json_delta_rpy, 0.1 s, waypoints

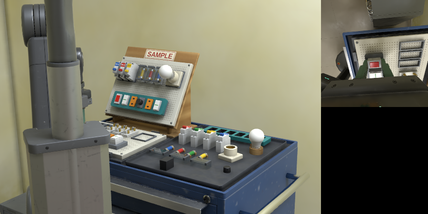R 588 -158 50, 0 0 -100, 55 -84 1, 35. Base. Camera -986 140 547, 90 -34 -26, -36 -93 -2

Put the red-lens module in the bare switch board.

{"arm": {"position": {"x": 0.6, "y": 0.1, "z": 2.0}, "rotation": {"roll": 0.2, "pitch": 0.5, "yaw": 0.2}, "grip": 0.63}, "base": {"forward": -0.1, "left": 0.1, "turn_left": 0.0}}
